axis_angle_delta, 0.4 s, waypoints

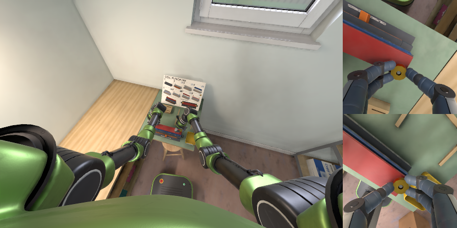R 529 -18 104, 0 -2 -100, 56 -83 2, 16, tips 0 -17 144, 12 16 146, -12 15 145. L 570 219 104, 0 -2 -100, -19 98 -2, 16, tips 0 17 145, 12 -15 146, -12 -16 146. Base. Head 7 57. Camera 105 9 1016, 54 7 -84, 12 -99 0

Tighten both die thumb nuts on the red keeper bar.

right position: 0.1 0.2 0.1; rotation: 0.03 -0.01 -1.00 35.4; gripper: 0.1; thumb: 0.0 2.2 -1.1; index: 0.0 -1.6 -0.7; middle: 0.0 -1.6 -0.6
left position: -0.1 0.0 0.1; rotation: 0.02 -0.01 -1.00 35.1; gripper: 0.1; thumb: 0.0 -1.8 -0.8; index: 0.0 1.5 -0.6; middle: 0.0 1.3 -0.5
base: 0.0 0.0 0.0
